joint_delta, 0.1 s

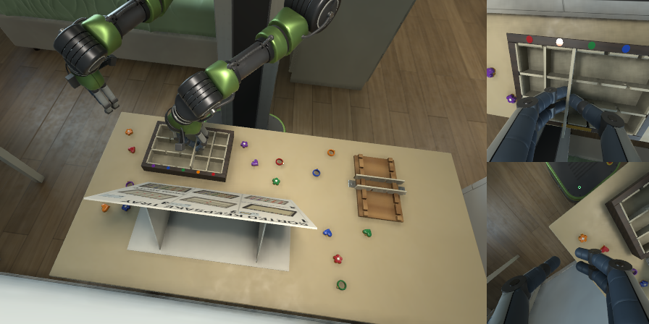R joints 20 -13 107 -40 -102 -83, 323 -381 114, -1 0 -100, 53 85 0, 22, tips 0 -20 146, 12 19 146, -12 19 146. L joints -42 9 76 29 -66 124, 390 -111 58, -6 12 -99, -2 -99 -12, 0, tips 0 8 144, 12 -7 147, -12 -7 146. Torso joints 761. Base. Camera 797 56 730, -48 -3 -88, -11 99 3

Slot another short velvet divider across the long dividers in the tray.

R500500500500500500501t500501500i500500500m500500500 L501502491502506495500t500481490i500518492m500515493 B500500500
